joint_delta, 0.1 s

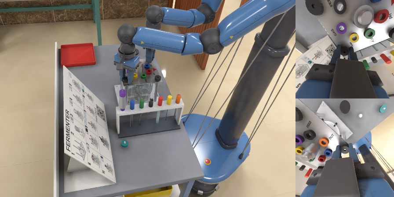R joints -20 11 99 0 -109 55, 473 -73 197, 0 0 -100, -58 -82 0, 26. L joints -17 34 62 0 -97 -113, 612 56 196, 0 0 -100, -77 63 0, 27. Torso joints 834. Base. Camera 778 896 959, -21 -66 -72, -97 24 7

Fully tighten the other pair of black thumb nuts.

R500500499501499500474 L500501499500501500515 B500500500
